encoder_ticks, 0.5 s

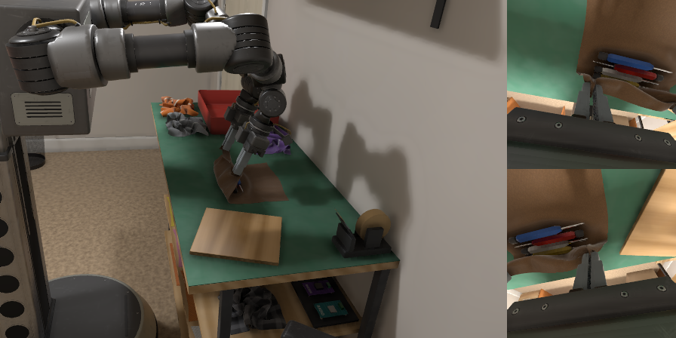R joints 100 9 -121 81 -69 35 -19, 497 -121 85, -37 1 -93, -2 -100 -1, 2. L joints 102 -5 -127 72 -62 43 -15, 502 42 85, -37 1 -93, -2 -100 0, 7. Torso joints 676. Base. Camera 212 -1134 608, 28 85 -44, 96 -27 8
3183,2145,677,2965,1257,2447,1834,2,3203,1992,601,2865,1339,2542,1877,7,676,0,0,2048

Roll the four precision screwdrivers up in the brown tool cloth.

3161,2149,704,2938,1226,2423,1998,0,3180,1993,627,2828,1292,2521,2024,6,676,0,0,2048
